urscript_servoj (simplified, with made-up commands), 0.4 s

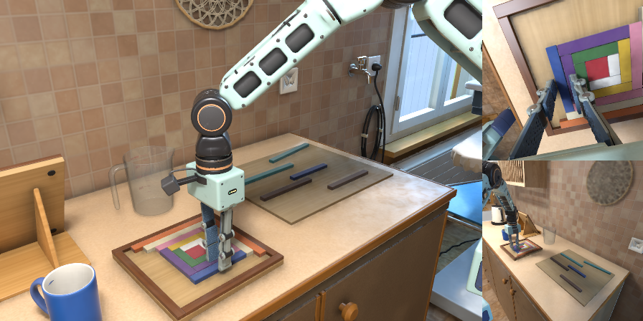R joints -25 44 13 88 -12 49 -38, 489 313 45, 0 0 -100, 99 -17 0, 26. Torso joints 437. Base. Camera 37 783 513, 59 -71 -39, -77 -64 -1
servoj([-0.4444, 0.7663, 0.2229, 1.5382, -0.2014, 0.8633, -0.6637])
rq_move(207)
set_torso([0.437])
set_base([0.000, 0.000, 0.0000])

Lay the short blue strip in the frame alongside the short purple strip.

servoj([-0.4387, 0.7422, 0.2269, 1.5386, -0.1983, 0.8863, -0.6694])
rq_move(206)
set_base([0.000, 0.000, 0.0001])
